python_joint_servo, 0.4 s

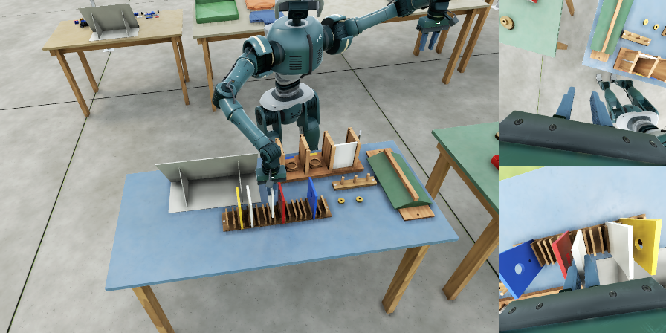R joints 91 53 -112 68 -81 70 33, 533 -422 174, 0 0 -100, -34 -94 0, 8. L joints 133 59 -104 84 -70 115 9, 432 380 529, 0 0 -100, -30 -95 -1, 30. Torso joints 491. Base. Camera 1333 -864 1203, -66 29 -69, 45 89 -5
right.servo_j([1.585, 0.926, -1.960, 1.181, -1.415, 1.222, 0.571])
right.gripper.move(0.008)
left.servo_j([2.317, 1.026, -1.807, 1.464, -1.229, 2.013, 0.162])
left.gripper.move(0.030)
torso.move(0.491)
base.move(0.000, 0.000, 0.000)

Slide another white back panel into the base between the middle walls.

right.servo_j([1.824, 0.967, -1.976, 1.289, -1.378, 1.424, 0.623])
right.gripper.move(0.000)
left.servo_j([2.322, 1.021, -1.805, 1.455, -1.227, 2.020, 0.159])
torso.move(0.487)
